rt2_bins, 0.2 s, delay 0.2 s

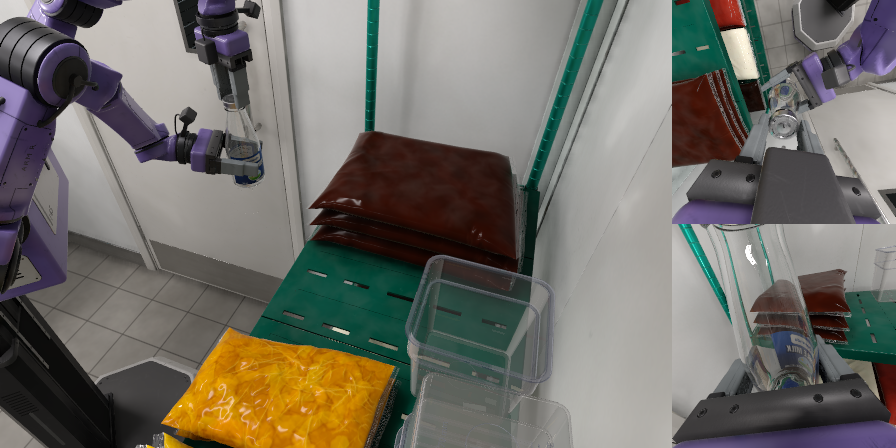R 523 -42 1120, 91 -36 -21, -37 -93 -1, 75. L 504 -36 1261, 0 0 -100, -42 91 0, 42. Camera 378 -842 1649, 28 68 -68, 92 -40 -2

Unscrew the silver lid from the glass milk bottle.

0 128 128 128 128 128 128 79 128 128 128 129 129 209 169
